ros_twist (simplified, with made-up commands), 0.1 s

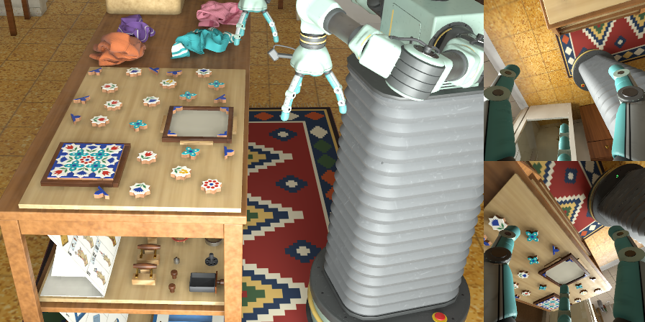R 368 -490 206, 6 16 -99, -15 98 15, 142, tips 0 -82 147, 71 41 147, -71 41 147. L 422 190 310, 0 0 -100, 0 -100 0, 142, tips 0 82 147, 71 -41 147, -71 -41 147. Base. Camera 933 1459 1018, -22 -81 -54, -97 26 1

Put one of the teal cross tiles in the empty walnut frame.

right_twist: {linear: {x: 0.099, y: -0.037, z: -0.044}, angular: {x: -0.01, y: 0.01, z: 0.37}}
right_gripper: {position: 0.142}
right_thumb: {thumb_x: 0.000, thumb_y: 0.000, thumb_z: 0.000}
right_index: {index_x: 0.000, index_y: 0.000, index_z: 0.000}
right_middle: {middle_x: 0.000, middle_y: 0.000, middle_z: 0.000}
left_twist: {linear: {x: 0.000, y: 0.000, z: 0.000}, angular: {x: 0.00, y: 0.00, z: 0.00}}
left_gripper: {position: 0.142}
left_thumb: {thumb_x: 0.000, thumb_y: 0.000, thumb_z: 0.000}
left_index: {index_x: 0.000, index_y: 0.000, index_z: 0.000}
left_middle: {middle_x: 0.000, middle_y: 0.000, middle_z: 0.000}
cmd_vel: {linear: {x: 0.000, y: 0.000}, angular: {z: 0.00}}
